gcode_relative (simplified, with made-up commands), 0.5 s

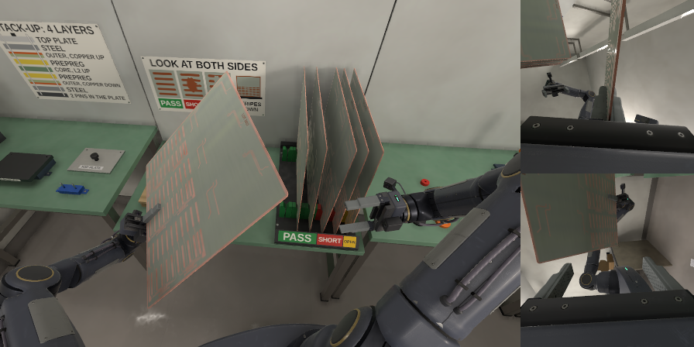R 336 -312 390, 15 98 -13, 2 -14 -99, 104. L 541 165 308, 4 -73 68, -4 68 73, 2. Base. Head -14 47. Camera 51 -20 924, 66 -16 -73, -24 -97 0

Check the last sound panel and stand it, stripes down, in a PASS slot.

T1 G91 G1 X67.5 Y43.3 Z77.1 A-10.3 B-3.0 C-4.7 S45.5
T2 G91 G1 X0.0 Y0.3 Z-0.1 A0.0 B0.0 C0.0 S0.3
